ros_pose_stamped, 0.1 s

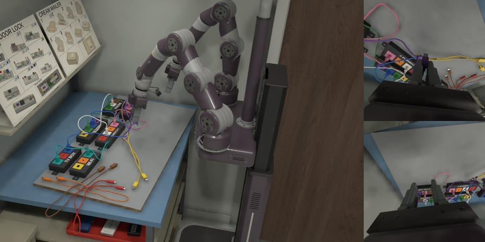R 337 -240 204, 26 1 -97, -2 100 0, 36. L 440 5 151, 18 10 -98, -50 87 0, 15. Base. Camera -19 1512 1074, 14 -85 -51, -98 -19 6
right_pose: {position: {x: 0.3371, y: -0.2397, z: 0.2039}, orientation: {x: -0.009, y: 0.991, z: 0.002, w: 0.131}}
right_gripper: {position: 0.0357}
left_pose: {position: {x: 0.4400, y: 0.0046, z: 0.1513}, orientation: {x: -0.258, y: 0.960, z: 0.026, w: 0.102}}
left_gripper: {position: 0.0150}
base: {forward: 0.0000, left: 0.0000, turn_left: 0.000}

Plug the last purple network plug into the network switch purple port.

right_pose: {position: {x: 0.3354, y: -0.2597, z: 0.2073}, orientation: {x: 0.035, y: 0.991, z: -0.007, w: 0.128}}
left_pose: {position: {x: 0.4827, y: -0.0170, z: 0.1539}, orientation: {x: -0.198, y: 0.970, z: 0.027, w: 0.141}}
left_gripper: {position: 0.0099}
base: {forward: 0.0001, left: 0.0000, turn_left: 0.000}
